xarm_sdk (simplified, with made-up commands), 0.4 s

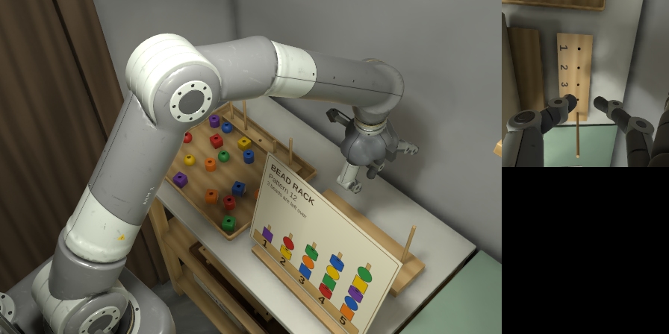R 650 -153 205, 8 -1 -100, 99 -12 8, 26, tips 0 -26 176, 30 123 159, 0 23 178, -30 124 157. Base. Camera -20 -485 1116, 45 45 -77, 67 -74 -5
arm.set_servo_cartesian([649.5, -153.4, 205.5, 175.3, 0.1, 83.1])
arm.set_gripper_position(143)
arm.move_thumb(0.0, -25.6, 175.8)
arm.move_index(30.3, 122.9, 158.7)
arm.move_middle(0.0, 23.3, 178.4)
arm.move_ring(-30.3, 124.4, 156.9)
base.move(0.0, 0.0, 0.0)

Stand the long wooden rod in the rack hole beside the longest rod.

arm.set_servo_cartesian([668.6, -41.6, 197.2, 175.4, 0.0, 83.2])
arm.set_gripper_position(144)
arm.move_thumb(0.0, -25.2, 175.7)
arm.move_index(30.3, 124.7, 156.9)
arm.move_middle(0.0, 23.5, 178.3)
arm.move_ring(-30.3, 124.2, 157.3)
base.move(0.1, 0.0, 0.0)
